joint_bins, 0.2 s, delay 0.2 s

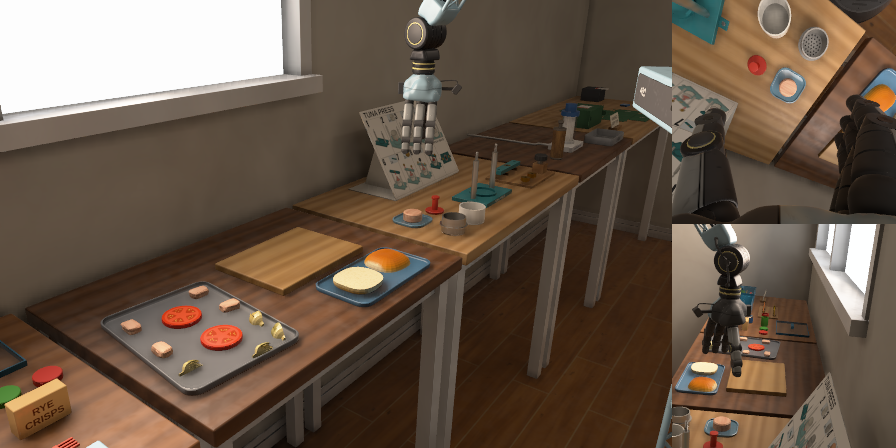R joints 41 50 3 94 -4 35 -126, 613 -449 239, 0 0 -100, 0 100 0, 152, tips 0 -92 176, 30 90 178, 0 90 178, -30 90 178. Torso joints 804. Base. Camera 497 1153 606, 20 -91 -36, -98 -21 0

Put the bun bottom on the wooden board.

128 128 128 128 128 128 128 255 128 128 128 128 128 128 128 128 128 128 128 128 113 128 128 128
